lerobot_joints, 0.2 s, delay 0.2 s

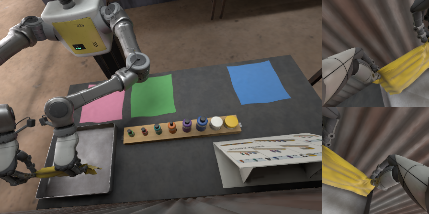R joints 94 38 -73 59 -118 60 -132, 852 -69 189, 23 0 -97, 97 1 23, 3, tips 18 44 134, 25 59 136, 6 67 134, -11 57 131. L joints 78 37 -57 81 40 -75 60, 850 115 189, 23 1 -97, -97 -1 -23, 0, tips 17 -41 135, 26 -54 136, 6 -53 136, -11 -51 131. Torso joints 634. Base. Camera 960 485 759, -50 -8 -86, 6 99 -12
{"right_j1.pos": 94.2, "right_j2.pos": 37.7, "right_j3.pos": -72.8, "right_j4.pos": 59.2, "right_j5.pos": -118.1, "right_j6.pos": 59.7, "right_j7.pos": -131.8, "right_grip.pos": 2, "right_thumb_x.pos": 17.6, "right_thumb_y.pos": 44.3, "right_thumb_z.pos": 133.6, "right_index_x.pos": 24.6, "right_index_y.pos": 59.5, "right_index_z.pos": 136.0, "right_middle_x.pos": 6.5, "right_middle_y.pos": 66.6, "right_middle_z.pos": 134.0, "right_ring_x.pos": -11.4, "right_ring_y.pos": 57.3, "right_ring_z.pos": 130.8, "left_j1.pos": 77.6, "left_j2.pos": 36.8, "left_j3.pos": -56.6, "left_j4.pos": 81.4, "left_j5.pos": 39.6, "left_j6.pos": -74.7, "left_j7.pos": 59.5, "left_grip.pos": 0, "left_thumb_x.pos": 16.8, "left_thumb_y.pos": -40.6, "left_thumb_z.pos": 134.8, "left_index_x.pos": 25.6, "left_index_y.pos": -53.7, "left_index_z.pos": 135.6, "left_middle_x.pos": 5.9, "left_middle_y.pos": -53.0, "left_middle_z.pos": 136.2, "left_ring_x.pos": -11.3, "left_ring_y.pos": -51.1, "left_ring_z.pos": 131.1, "t1.pos": 634.3, "forward.pos": 0.0, "left.pos": 0.0, "turn_left.pos": 0.0}

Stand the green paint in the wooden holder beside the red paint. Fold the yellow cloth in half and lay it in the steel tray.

{"right_j1.pos": 93.2, "right_j2.pos": 32.6, "right_j3.pos": -72.6, "right_j4.pos": 48.4, "right_j5.pos": -119.8, "right_j6.pos": 53.2, "right_j7.pos": -136.0, "right_grip.pos": 0, "right_thumb_x.pos": 18.4, "right_thumb_y.pos": 59.6, "right_thumb_z.pos": 127.7, "right_index_x.pos": 22.7, "right_index_y.pos": 47.3, "right_index_z.pos": 131.7, "right_middle_x.pos": 6.4, "right_middle_y.pos": 65.9, "right_middle_z.pos": 134.2, "right_ring_x.pos": -11.5, "right_ring_y.pos": 57.3, "right_ring_z.pos": 130.8, "left_j1.pos": 77.6, "left_j2.pos": 33.5, "left_j3.pos": -57.6, "left_j4.pos": 71.7, "left_j5.pos": 36.2, "left_j6.pos": -66.5, "left_j7.pos": 57.3, "left_grip.pos": 0, "left_thumb_x.pos": 18.7, "left_thumb_y.pos": -59.9, "left_thumb_z.pos": 127.7, "left_index_x.pos": 22.3, "left_index_y.pos": -42.5, "left_index_z.pos": 131.5, "left_middle_x.pos": 5.6, "left_middle_y.pos": -45.5, "left_middle_z.pos": 132.3, "left_ring_x.pos": -11.3, "left_ring_y.pos": -51.6, "left_ring_z.pos": 130.8, "t1.pos": 634.2, "forward.pos": 0.0, "left.pos": 0.0, "turn_left.pos": 0.0}
